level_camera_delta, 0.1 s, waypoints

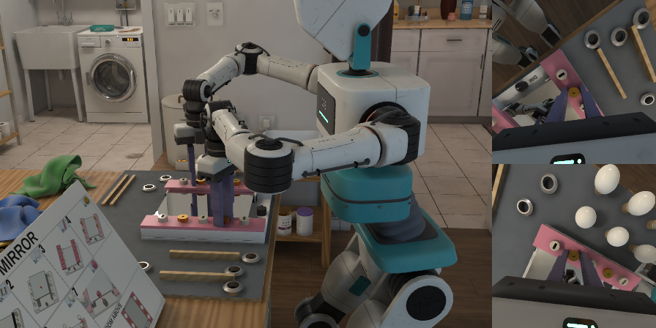R -139 589 1457, 0 100 0, 97 0 25, 32. L -67 589 1212, 0 100 0, -52 0 -86, 32. Base. Camera 651, -1 35 94, 100 2 0

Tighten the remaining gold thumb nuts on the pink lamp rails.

R500500500500444500499 L499500500500444499500 B500500500
